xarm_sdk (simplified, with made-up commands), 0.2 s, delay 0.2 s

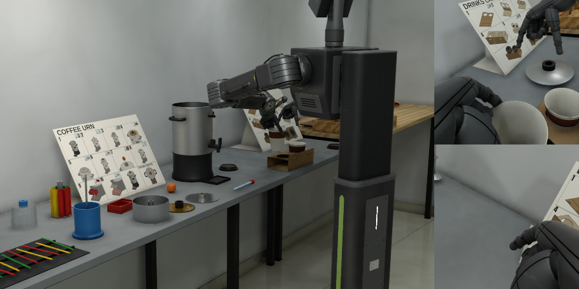R 622 -326 169, -10 30 -95, 95 31 0, 60, tips 12 -11 103, 13 89 103, 6 36 62, -8 33 55, -18 33 50. L 499 -152 172, -15 -49 -86, -95 30 -1, 48, tips 13 1 105, 12 -81 105, 5 -38 53, -9 -36 47, -18 -35 43. Base. Camera -1426 1597 641, 79 -58 -20, -60 -80 0
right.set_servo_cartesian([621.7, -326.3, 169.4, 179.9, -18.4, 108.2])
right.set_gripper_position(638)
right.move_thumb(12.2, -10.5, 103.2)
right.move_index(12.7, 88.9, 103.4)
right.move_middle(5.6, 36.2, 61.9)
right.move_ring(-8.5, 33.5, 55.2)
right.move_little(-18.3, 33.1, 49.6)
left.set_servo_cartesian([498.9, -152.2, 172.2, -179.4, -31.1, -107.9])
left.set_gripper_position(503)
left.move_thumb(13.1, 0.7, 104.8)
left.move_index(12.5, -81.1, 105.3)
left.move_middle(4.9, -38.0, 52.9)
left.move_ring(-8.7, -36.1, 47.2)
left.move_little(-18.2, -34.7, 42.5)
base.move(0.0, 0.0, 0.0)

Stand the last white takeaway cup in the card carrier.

right.set_servo_cartesian([621.8, -325.4, 169.4, 179.9, -18.3, 108.2])
right.move_thumb(12.3, -10.5, 103.3)
right.move_middle(5.6, 36.4, 61.6)
right.move_little(-17.9, 33.1, 48.9)
left.set_servo_cartesian([492.9, -194.8, 134.6, -178.4, -29.7, -108.4])
left.set_gripper_position(348)
left.move_thumb(12.8, -10.4, 105.8)
left.move_index(12.8, -71.1, 107.3)
left.move_middle(4.9, -38.0, 52.8)
left.move_ring(-9.0, -35.5, 47.0)
left.move_little(-17.9, -34.7, 42.4)
base.move(0.1, -0.1, 0.0)
